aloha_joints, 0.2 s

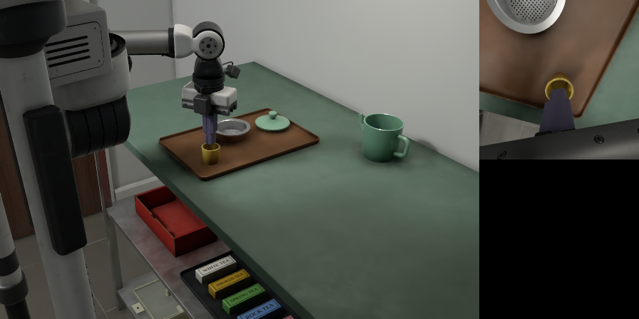R joints -87 90 90 124 90 90 -62, 601 168 65, 0 -1 -100, 42 -91 1, 0. Torso joints 631. Base. Camera -69 -677 628, 58 65 -50, 75 -66 1
[-1.523, 1.564, 1.574, 2.169, 1.575, 1.568, -1.081, 0.00, 0.631, 0.000, 0.000, 0.000]

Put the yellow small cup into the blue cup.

[-1.523, 1.545, 1.612, 2.172, 1.613, 1.547, -1.085, 0.00, 0.631, 0.000, 0.000, 0.000]
